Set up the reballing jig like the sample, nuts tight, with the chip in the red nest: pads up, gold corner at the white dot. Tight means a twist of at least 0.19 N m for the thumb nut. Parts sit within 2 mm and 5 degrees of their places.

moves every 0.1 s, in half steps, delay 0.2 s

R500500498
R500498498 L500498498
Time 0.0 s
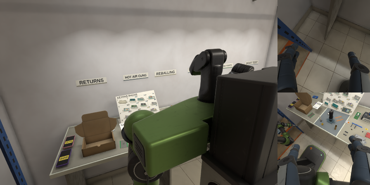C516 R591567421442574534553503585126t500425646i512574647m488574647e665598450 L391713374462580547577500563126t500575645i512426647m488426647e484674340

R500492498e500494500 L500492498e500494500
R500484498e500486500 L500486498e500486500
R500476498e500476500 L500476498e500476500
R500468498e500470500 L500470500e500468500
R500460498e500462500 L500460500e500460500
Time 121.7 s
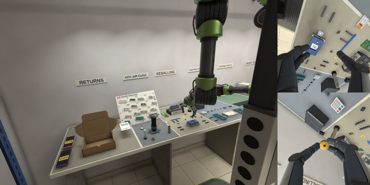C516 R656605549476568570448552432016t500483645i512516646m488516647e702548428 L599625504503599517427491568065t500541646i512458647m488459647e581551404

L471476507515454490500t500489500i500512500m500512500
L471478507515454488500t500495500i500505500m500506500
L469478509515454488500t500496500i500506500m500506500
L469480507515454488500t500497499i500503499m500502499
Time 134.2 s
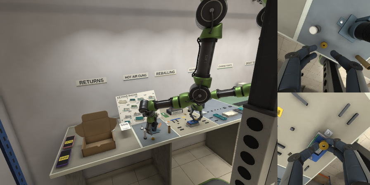C516 R620643506500600499586500450016t500481645i512514646m488514646e695552446 L517637460500600500571500570035t500526646i512475647m488475647e580552417

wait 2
Rt500505498i500498499m500496498
Rt500499500i500499500m500499500
Rt500498500i500501500m500501500
Rt500497500i500503500m500503500
Rt500497500i500504500m500504500
Rt500495500i500507500m500508500
Rt500497500i500506500
Rt500499500
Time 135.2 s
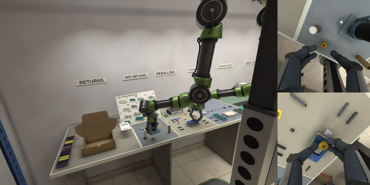C516 R620643506500600500586500449023t500478645i512517646m488517646e695552446 L517637460500600500571500570035t500526646i512475647m488475647e580552417

hold
R502498498
R502498498500488500500i500501500
R502498498500468500500
R502498498500446500500
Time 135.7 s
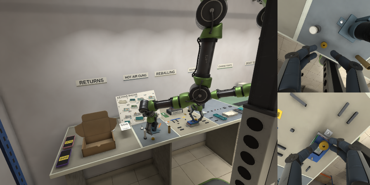C516 R620643506500600500586500449030t500476645i512523646m488523646e695552446 L517637460500600500571500570035t500526646i512475647m488475647e580552417

R502498500500430500500
R500498500500414502500
R500498500500398502500
R500500500500382502500
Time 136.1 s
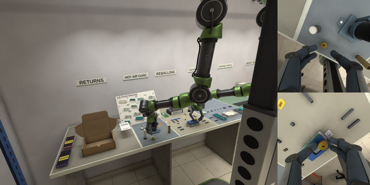C516 R620643506501600499597499477030t500476645i512523646m488523646e692552447 L517637460500600500571500570035t500526646i512475647m488475647e580552417

R500498500500370502500
R500498500500364502500
R500498500500360502500
R500498500500358500500
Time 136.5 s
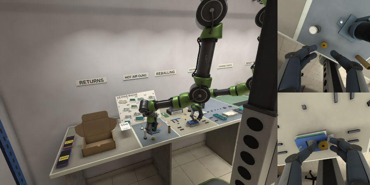C516 R620643506501600500591500541030t500476645i512523646m488523646e686552455 L517637460500600500571500570035t500526646i512475647m488475647e580552417

R500498498500358500500
R502498498500358498500
R502498498500358498500
R502498498500358498500
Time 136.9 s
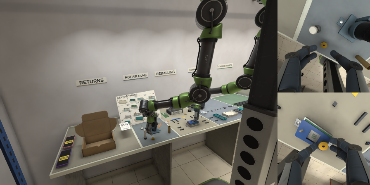C516 R620643506499600501534499594030t500476645i512523646m488523646e677550465 L517637460500600500571500570035t500526646i512475647m488475647e580552417

R502498498498358498500
R502498498498358498500
R500498498500358498500
R502498498500358498500
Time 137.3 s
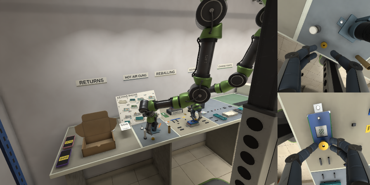C516 R620643506499600500455499589030t500476645i512523646m488523646e668548470 L517637460500600500571500570035t500526646i512475647m488475647e580552417

R500498498500358498500
R502498498500358498500
R502498498502358500500
R504498498502360500500
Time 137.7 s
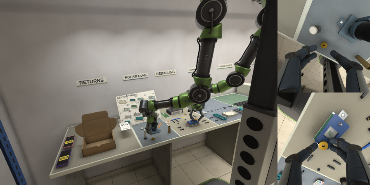C516 R620643506500600500404500530030t500476645i512523646m488523646e666548467 L517637460500600500571500570035t500526646i512475647m488475647e580552417

R504500498502360500500
R504498498502358500500
R504498498502358500500
R504498498502358500500
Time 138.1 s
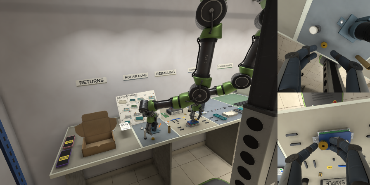C516 R619643506499600500412499452030t500476645i512523646m488523646e674551459 L517637460500600500571500570035t500526646i512475647m488475647e580552417

R504500498502358500500
R504500500502362500500
R504498500502368500500
R504498500502380502500
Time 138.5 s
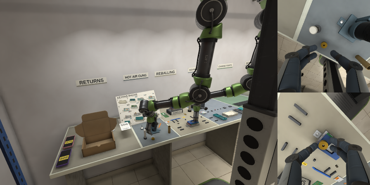C516 R619643506500600499474499403030t500476645i512523646m488523646e686552452 L517637460500600500571500570035t500526646i512475647m488475647e580552417

R502498500500394502500
R502498500500408502500t500504500i500495500m500495500
R502498500500420502500
R502498500502440502500
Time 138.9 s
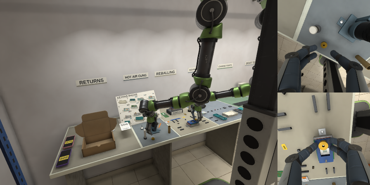C516 R620643506501600499540499409030t500476645i512523646m488523646e694552448 L517637460500600500571500570035t500526646i512475647m488475647e580552417

R502498502502464502500t500499500i500495500m500495500
Ri500495500m500495500
hold
R502500498i500495500m500495500
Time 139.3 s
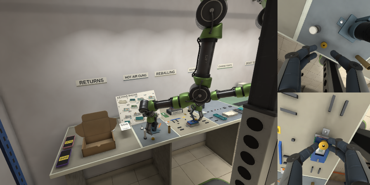C516 R620643506500600500567500426022t500478645i512518646m488518646e695552446 L517637460500600500571500570035t500526646i512475647m488475647e580552417

Ri500495500m500501500
Ri500499500m500499500
R500500500500508500500t500503500i500498499m500497499
R500500500500524500500t500507498i500495498m500494498
R500500498500542500500t500510497i500492497m500491497
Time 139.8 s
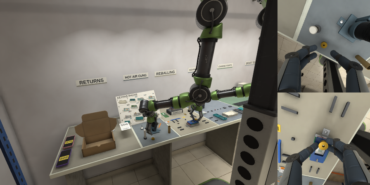C516 R620643506500600500568500427021t500477645i512514647m488516647e695552446 L517637460500600500571500570035t500526646i512475647m488475647e580552417

R500498498500558500500
R500498498500568500500t500509497i500492497m500491497
R500498500502580500500
R500498500502590500500
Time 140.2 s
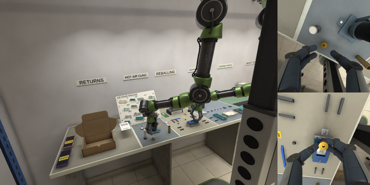C516 R620643506500600499549499413016t500480644i512512646m488513646e694552448 L517637460500600500571500570035t500526646i512475647m488475647e580552417

R500498500502604500500
R500498500502616500500
R500498500500624500500
R500498500500630500500
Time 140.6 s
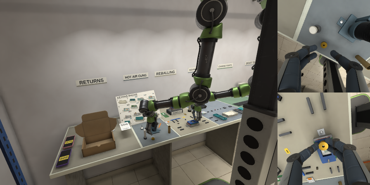C516 R620643506500600499500499400016t500480644i512512646m488513646e688552452 L517637460500600500571500570035t500526646i512475647m488475647e580552417

R500498500500632500500
R500498500500634498500
R502498500500634498500
R502498500498634498500
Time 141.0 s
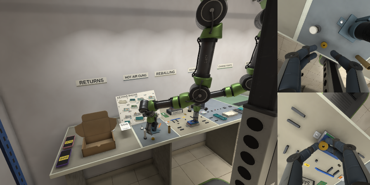C516 R620643506499600500433499426016t500480644i512512646m488513646e677551457 L517637460500600500571500570035t500526646i512475647m488475647e580552417

R502498500498634498500
R502498500498634498500
R504498500498634498500
R504498500498634500500
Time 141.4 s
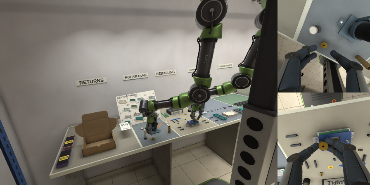C516 R619643506499600501400499501016t500480644i512512646m488513646e668549465 L517637460500600500571500570035t500526646i512475647m488475647e580552417

R504498500498634500500
R504498500498634500500
R504498500498634500500
R504498500498634502500
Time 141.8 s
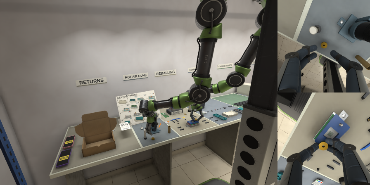C516 R619643506500600501422499562016t500480644i512512646m488513646e666548469 L516637460500600500571500570035t500526646i512475647m488475647e580552417

R504498498498634502500
R504498498498634502500
R504498498498634502500
R504498498498634502500
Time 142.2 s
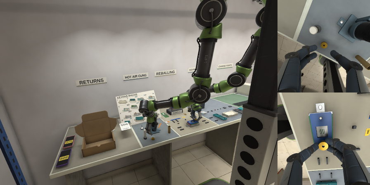C516 R620643507501600501485499599016t500480644i512512646m488513646e672549468 L517637460500600500571500570035t500526646i512475647m488475647e580552417

R504498498498636504500
R504498498500636504500
R502496498500636504500
R502496496500632502500
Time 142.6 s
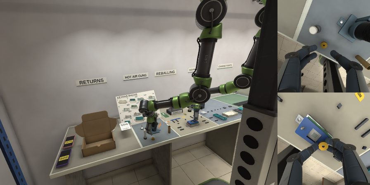C516 R620643507501600500557499582016t500480644i512512646m488513646e682551460 L517637460500600500571500570035t500526646i512475647m488475647e580552417

R502496496500626502500
R502498498500616504500
R502498498502604504500
R500496498502582504500t500505499i500496499m500496499
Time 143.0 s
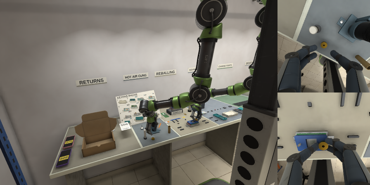C516 R620643507502600500597498523016t500480644i512512646m488513646e689552451 L517637460500600500571500570035t500526646i512475647m488475647e580552417

R500496498502552504500t500501500i500499500m500499500
Rt500499500i500502500m500501500
Rt500497500i500503500m500502500
R500498498t500496499i500504499m500503499
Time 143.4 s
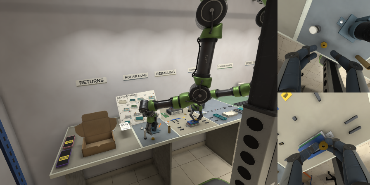C516 R620643506500600500598500480017t500479645i512513647m488514647e693552447 L517637460500600500571500570035t500526646i512475647m488475647e580552417

Rt500496500m500503500
Rt500499500i500503500m500503500
Rt500502500m500502500
R502500498500484500500m500502500
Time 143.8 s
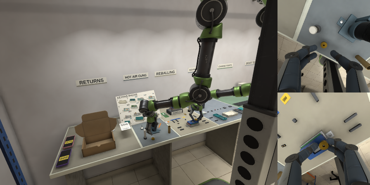C516 R620643506500600500597500478025t500475645i512517646m488518647e693552447 L517637460500600500571500570035t500526646i512475647m488475647e580552417

R504500500500454500500t500501500i500505500m500505500
R502500500500418500500t500499501
R502498500500388500500
R500498500500368500500
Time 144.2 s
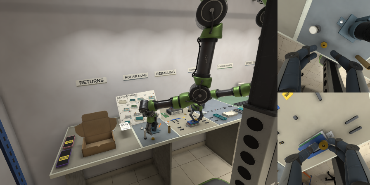C516 R620643506500600500600500498027t500477645i512521646m488522647e691552448 L517637460500600500571500570035t500526646i512475647m488475647e580552417

R500498500500358500500i500501500
R500498500498354500500
R500498498498354500500
R500498498498354500500
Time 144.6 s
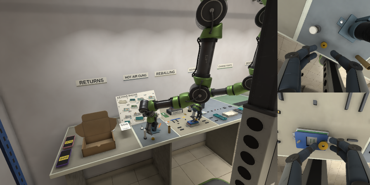C516 R620643506500600501573499568030t500476645i512523646m488523647e683552457 L517637460500600500571500570035t500526646i512475647m488475647e580552417

R502498498498354500500
R502498498498354498500t500499500
R502498498500354498500
R500498498500354498500
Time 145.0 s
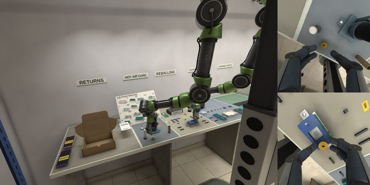C516 R620643507499600501499499600030t500476645i512523646m488523647e674549467 L517637460500600500571500570035t500526646i512475647m488475647e580552417

R500498498500354498500
R500498498500354498500
R502498498500354498500
R502498498500354498500
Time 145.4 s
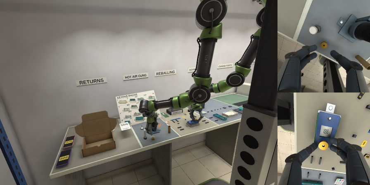C516 R620643507499600501426499567031t500475645i512523646m488523647e666548469 L517637460500600500571500570035t500526646i512475647m488475647e580552417

R504498498500354498500
R502498498500354500500
R504498498500354500500
R504498498502354500500
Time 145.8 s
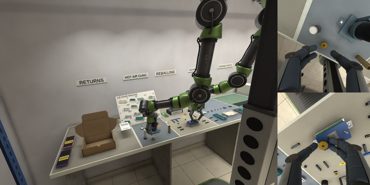C516 R619643506499600500400499490031t500475645i512523646m488523647e668549464 L517637460500600500571500570035t500526646i512475647m488475647e580552417

R504498498502354500500
R504498498502354500500
R504498498502354500500
R504498498502356500500
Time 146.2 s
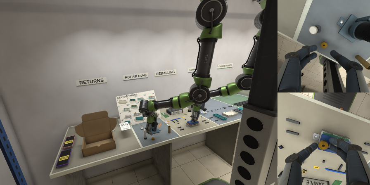C516 R619643506500600499440499420031t500475645i512523646m488523647e679551456 L517637460500600500571500570035t500526646i512475647m488475647e580552417

R504500500502362502500
R504500500502372502500
R502500500502386502500
R502498500502402502500t500505500i500496500m500495500
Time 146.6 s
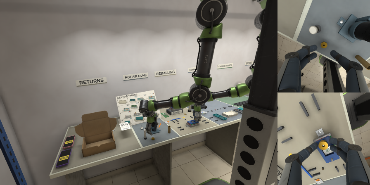C516 R620643506501600499515499401031t500475645i512523646m488523647e691552450 L517637460500600500571500570035t500526646i512475647m488475647e580552417

R502498500500416502500
R502498502500434502500i500496500m500495500
Ri500496500m500494500
R502498500502482502500t500499500i500496500m500495500
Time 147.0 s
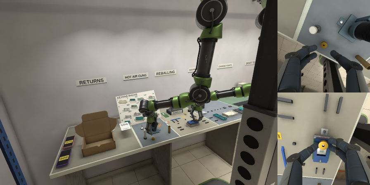C516 R620643506501600499562499421023t500479646i512519646m488519647e695552447 L517637460500600500571500570035t500526646i512475647m488475647e580552417

Rt500499500i500496500m500495500
Ri500496500m500497500
Ri500496500m500500499
Ri500495500
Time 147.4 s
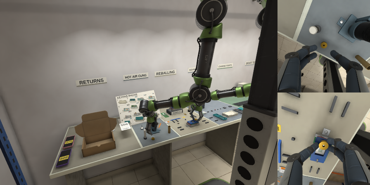C516 R620643506500600500568500427020t500478646i512516646m488515647e695552446 L517637460500600500571500570035t500526646i512475647m488475647e580552417

R500500500500516500500t500503499i500499499m500497499
R500500500500534500500t500507498i500496498m500493498
R500500500500552500500
R502498500500562500500t500506498i500496498
R500498500500574500500t500506498i500495498m500493498
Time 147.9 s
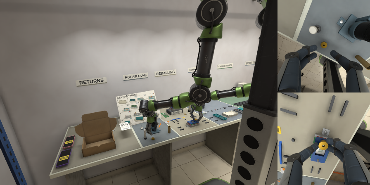C516 R620643506500600500560500420017t500480645i512514646m488514646e695552447 L517637460500600500571500570035t500526646i512475647m488475647e580552417

R500498500500584500500
R500498500502598500500i500496499
R500498500502608500500
R502498500502620500500
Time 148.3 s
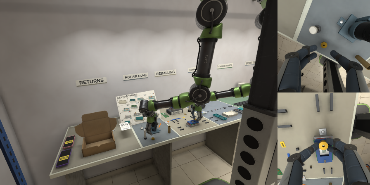C516 R620643506500600499522499402016t500480645i512514646m488514646e691552450 L517637460500600500571500570035t500526646i512475647m488475647e580552417

R502498500500628500500t500508497i500494498m500492497
R502498500500632500500t500509497m500491497
R502498500500632500500i500493497
R502498500500632498500m500490496
